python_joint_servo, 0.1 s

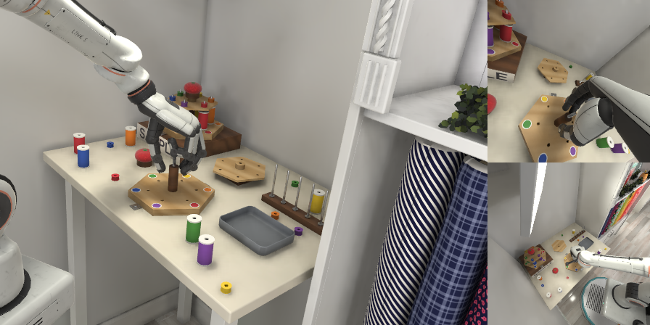R joints 3 -5 127 -57 50 68, 531 -115 85, 0 0 -100, 58 -82 0, 33, tips 21 39 176, 34 94 178, 9 94 178, -14 57 93, -31 56 84. Torso joints 422. Camera -412 -619 587, 86 30 -41, 37 -92 12
arm.servo_j([0.050, -0.091, 2.214, -1.000, 0.869, 1.184])
arm.gripper.move(0.033)
arm.move_thumb(0.021, 0.039, 0.176)
arm.move_index(0.034, 0.094, 0.178)
arm.move_middle(0.009, 0.094, 0.178)
arm.move_ring(-0.014, 0.057, 0.093)
arm.move_little(-0.031, 0.056, 0.084)
torso.move(0.422)

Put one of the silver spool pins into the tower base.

arm.servo_j([0.051, -0.114, 2.190, -0.978, 0.908, 1.126])
arm.move_little(-0.030, 0.056, 0.084)
